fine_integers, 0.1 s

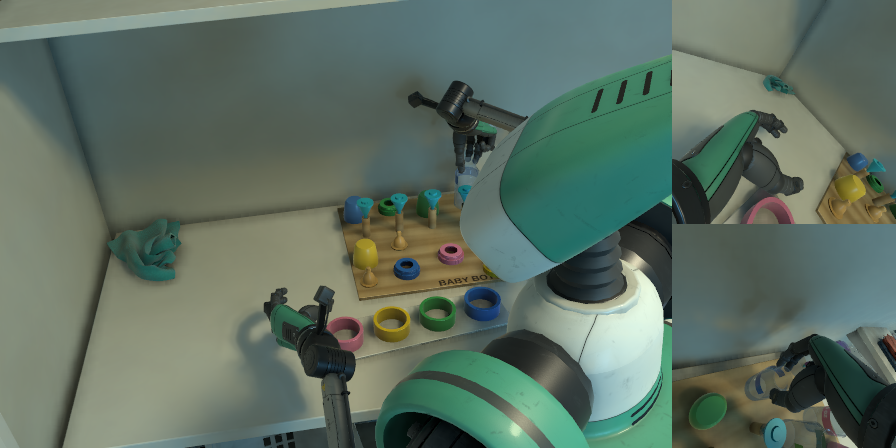R 532 -601 124, 1 -1 -100, 8 -100 1, 34, tips 15 20 125, 24 68 126, 6 70 125, -10 40 66, -22 39 59. L 556 -80 71, 40 -85 -34, -90 -43 0, 74, tips 15 -2 124, 24 -91 126, 6 -91 125, -10 -40 66, -22 -39 59. Base. Camera -126 545 883, 56 -60 -57, -76 -65 -6
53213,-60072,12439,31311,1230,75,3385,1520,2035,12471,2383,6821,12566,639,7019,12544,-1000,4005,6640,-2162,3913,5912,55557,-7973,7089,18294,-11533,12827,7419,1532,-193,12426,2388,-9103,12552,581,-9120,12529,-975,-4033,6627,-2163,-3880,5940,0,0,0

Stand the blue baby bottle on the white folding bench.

53233,-60085,13191,31313,1232,74,1688,1573,3467,12166,2281,6442,12407,627,6456,12389,-1000,4005,6390,-2062,3913,5712,55562,-7976,7089,18294,-11532,12826,7376,1526,-267,12429,2364,-9115,12555,584,-9104,12528,-976,-4040,6623,-2153,-3878,5926,3,5,3
